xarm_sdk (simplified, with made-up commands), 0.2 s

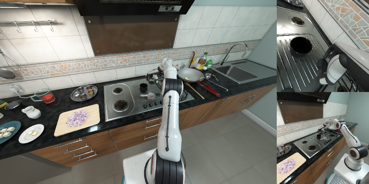R 795 -247 57, -4 -1 -100, 85 52 -4, 32, tips 23 30 159, 23 102 158, 9 64 89, -14 61 80, -31 59 72. Base. Head -16 42. Camera 24 131 679, 71 -21 -67, -28 -96 0
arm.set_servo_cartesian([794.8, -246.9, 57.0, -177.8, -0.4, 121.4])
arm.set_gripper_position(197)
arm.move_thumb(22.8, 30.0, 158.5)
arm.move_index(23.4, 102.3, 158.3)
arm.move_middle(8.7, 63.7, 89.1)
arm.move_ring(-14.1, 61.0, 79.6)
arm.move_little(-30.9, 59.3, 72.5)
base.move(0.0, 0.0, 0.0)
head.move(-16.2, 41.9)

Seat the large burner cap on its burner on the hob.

arm.set_servo_cartesian([784.8, -224.2, 105.5, -177.7, -0.5, 124.5])
arm.set_gripper_position(104)
arm.move_thumb(23.4, 42.9, 155.0)
arm.move_index(24.7, 90.4, 154.6)
arm.move_middle(8.7, 63.7, 89.0)
arm.move_ring(-14.3, 61.4, 79.3)
arm.move_little(-30.2, 58.9, 72.9)
base.move(-0.1, -0.1, 0.0)
